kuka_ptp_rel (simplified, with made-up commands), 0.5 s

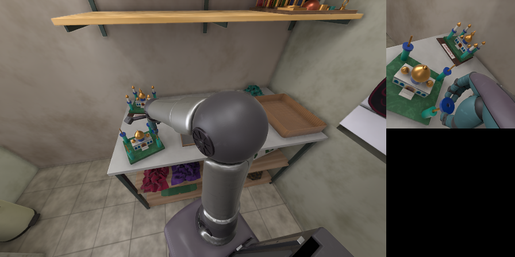R joints -13 7 -4 109 -12 28 20, 529 68 979, 0 0 -100, 100 -3 0, 26, tips 15 25 124, 23 67 126, 6 66 125, -10 43 56, -22 42 51. Torso joints 578. Base. Camera 13 116 1466, 62 -33 -71, -47 -88 0

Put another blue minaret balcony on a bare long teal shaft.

PTP_REL {A1 -0.40, A2 2.09, A3 -0.56, A4 2.20, A5 -1.40, A6 -4.21, A7 1.73}
GRIP(11.2)
